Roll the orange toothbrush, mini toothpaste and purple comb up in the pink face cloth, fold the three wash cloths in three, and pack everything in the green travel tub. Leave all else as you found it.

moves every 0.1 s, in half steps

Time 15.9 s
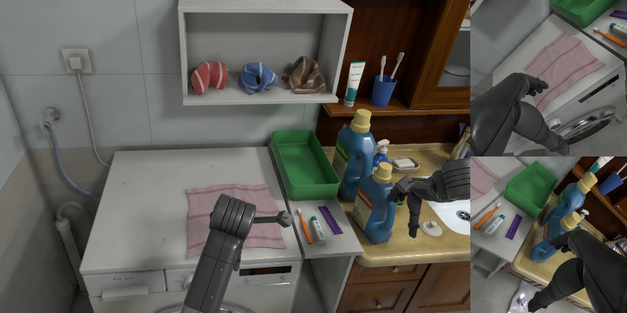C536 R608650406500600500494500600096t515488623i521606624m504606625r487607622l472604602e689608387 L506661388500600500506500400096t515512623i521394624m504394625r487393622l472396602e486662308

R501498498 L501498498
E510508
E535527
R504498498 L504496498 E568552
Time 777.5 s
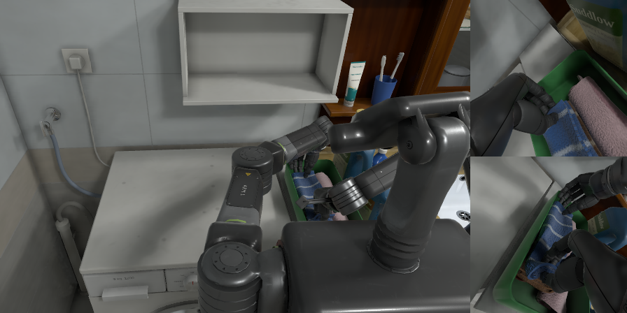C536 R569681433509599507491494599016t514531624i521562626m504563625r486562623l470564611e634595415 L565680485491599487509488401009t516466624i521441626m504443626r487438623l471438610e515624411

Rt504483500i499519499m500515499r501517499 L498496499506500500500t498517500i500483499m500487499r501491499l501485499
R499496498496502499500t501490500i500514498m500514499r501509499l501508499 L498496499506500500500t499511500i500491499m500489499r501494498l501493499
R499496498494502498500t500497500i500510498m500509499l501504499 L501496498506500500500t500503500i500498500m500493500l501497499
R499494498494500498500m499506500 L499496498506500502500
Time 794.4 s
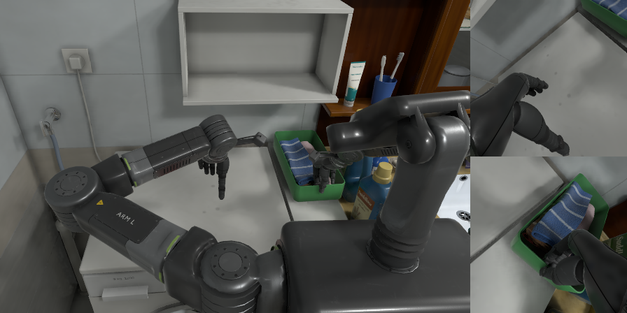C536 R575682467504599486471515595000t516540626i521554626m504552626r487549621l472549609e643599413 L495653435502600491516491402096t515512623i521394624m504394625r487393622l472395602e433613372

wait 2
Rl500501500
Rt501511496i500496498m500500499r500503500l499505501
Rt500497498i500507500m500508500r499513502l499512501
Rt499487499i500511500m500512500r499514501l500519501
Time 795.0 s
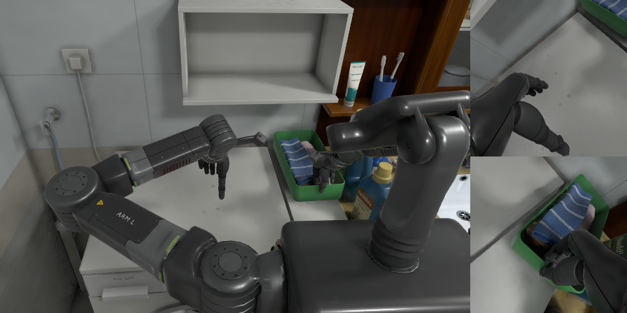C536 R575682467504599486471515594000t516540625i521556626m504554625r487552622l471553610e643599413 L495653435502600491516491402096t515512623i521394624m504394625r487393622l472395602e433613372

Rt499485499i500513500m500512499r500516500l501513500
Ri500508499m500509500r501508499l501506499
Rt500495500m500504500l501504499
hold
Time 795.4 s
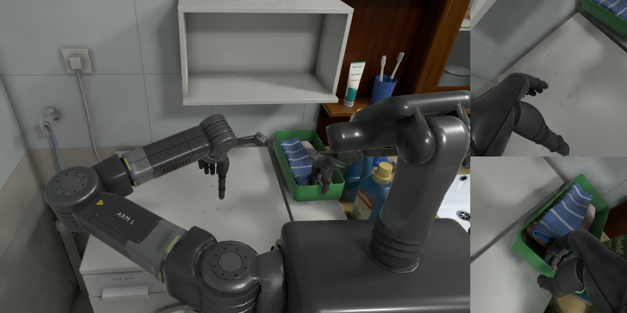C536 R575682467504599486471515594026t515526624i521567625m504566625r488567622l472566609e643599413 L495653435502600491516491402096t515512623i521394624m504394625r487393622l472395602e433613372

Rt500501500
hold
hold
R502482499
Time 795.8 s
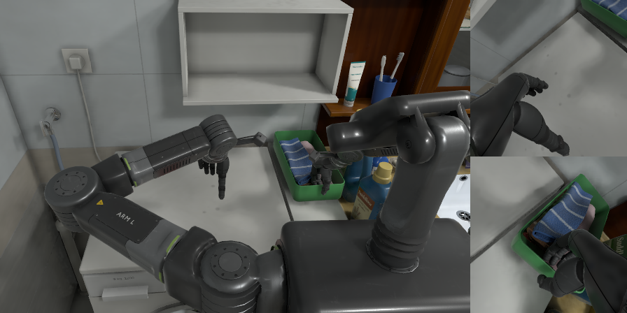C536 R575681467504599486471515594025t515527624i521567625m504567625r488567622l473569609e643599413 L495653435502600491516491402096t515512623i521394624m504394625r487393622l472395602e433613372

R503466497
R501458496500502500500
R502460494
R501460496
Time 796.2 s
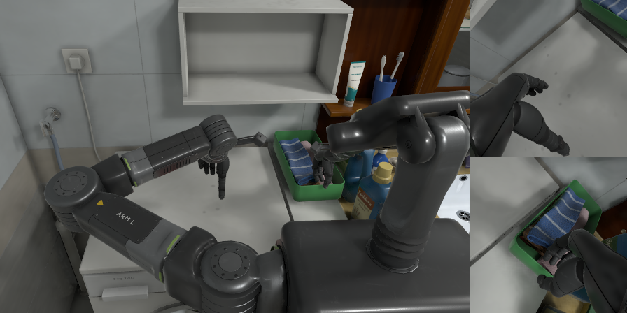C536 R575673467504599486471515595025t515527624i521567625m504567625r488567622l473569609e644596412 L495653435502600491516491402096t515512623i521394624m504394625r487393622l472395602e433613372

R503462497
R502476499
hold
R501498498
hold
R501498496t500497500i500503500m500503500r500504500l500503500
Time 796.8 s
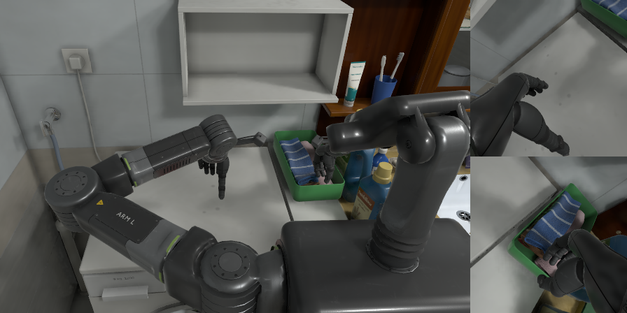C536 R575669466504599486471515595025t515527624i521567625m504567625r488567622l473569609e645594411 L495653435502600491516491402096t515512623i521394624m504394625r487393622l472395602e433613372

R500494492502502501500t500491500i500508500m500509500r500509500l500509500
R500488485t500486500i500514500m500514500r500514500l500513500e499484496
R499478473500502500500t500483500i500517500m500516500r500516500l500517500
R497472462500504500500t500482500i500518500m500518500r500518500l500516498
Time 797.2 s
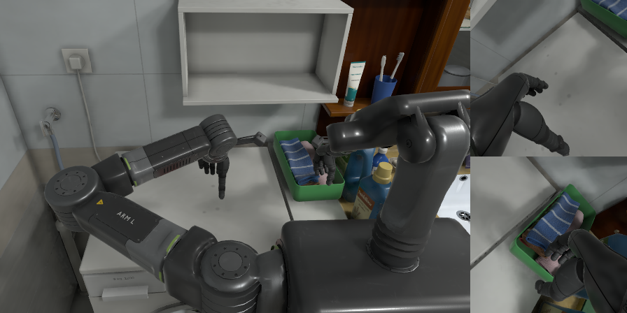C536 R575667464504599486473514595050t515514624i521580625m504580625r488580622l472583610e646591410 L495652435502600491516491402096t515512623i521394624m504394625r487393622l472395602e433613372

R495470455500504500500t500481500i500518500m500518500r500517500l500515496
R494468453500504500500t501484500i500516500m500519500r500517500l501510496
R494472453500504500500t500485499i500511500m500515500r500515500l499513494
R492474450500504500500
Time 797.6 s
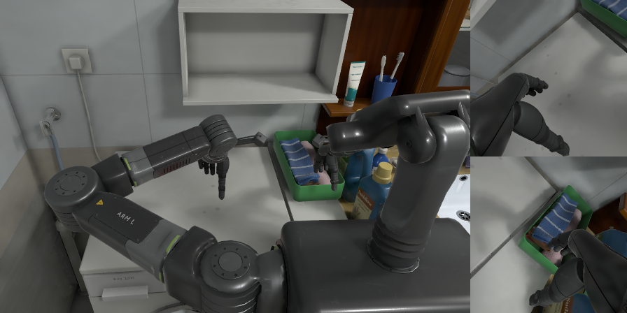C536 R573661454503599487475514596094t515493624i521602625m504602626r488602622l473599605e648586407 L495653435502600491516491402096t515512623i521394624m504394625r487393622l472395602e433613372

R491480448498506499500i500504499e501478490
R491482446e497474489
R491484446498504499500t500499500
R489484446500504500500
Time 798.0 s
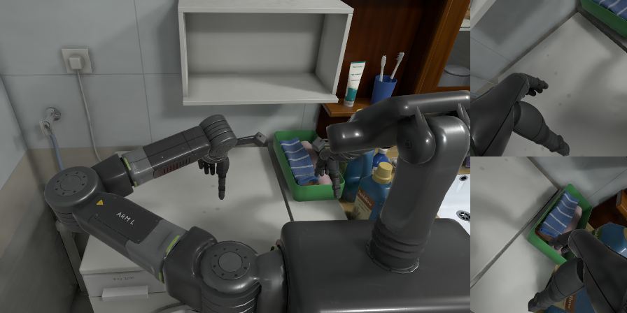C536 R571658443503599486479515597096t515488623i521605624m504606626r488606622l472604602e648582404 L495653435502600491516490402096t515512623i521394624m504394625r487393622l472395602e433613372

R489484446500506500500
R489484446500506500500
R491484448
R492486450500504500500
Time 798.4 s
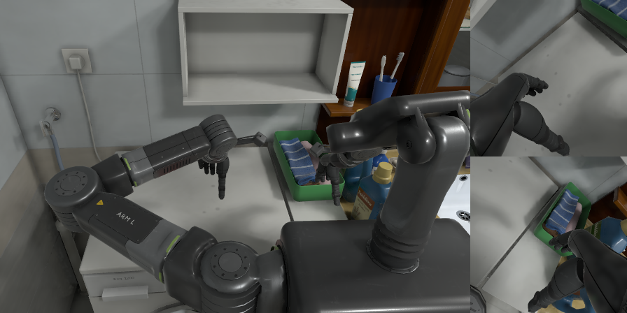C536 R569655432503599486482514597096t515488623i521605624m504606626r488606622l472604602e647578403 L495653435502600491516491402096t515512623i521394624m504394625r487393622l472395602e433613372

R495490464
R496492476e493486496
R499496487
hold
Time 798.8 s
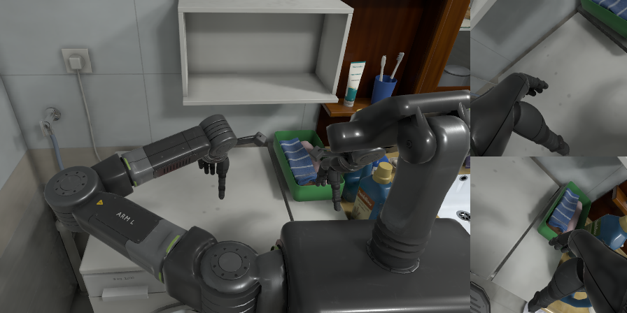C536 R568653427503599486484514598096t515488623i521605624m504606626r488606622l472604602e646575402 L495652435502600491516491402096t515512623i521394624m504394625r487393622l472395602e433613372

hold
R502498499
hold
hold
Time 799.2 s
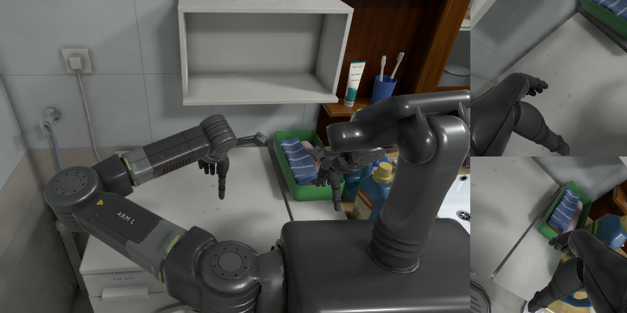C536 R568653427503599486484514598096t515488623i521605624m504606626r488606622l472604602e646575402 L495653435502600491516491402096t515512623i521394624m504394625r487393622l472395602e433613372

hold
hold
hold
hold
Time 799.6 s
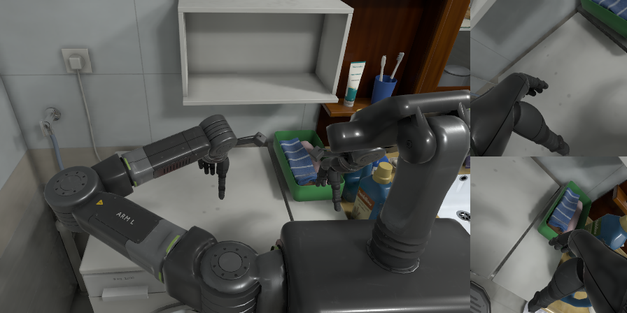C536 R568653427503599486484514598096t515488623i521605624m504606626r488606622l472604602e646575402 L495653435502600491516491402096t515512623i521394624m504394625r487393622l472395602e433613372

done
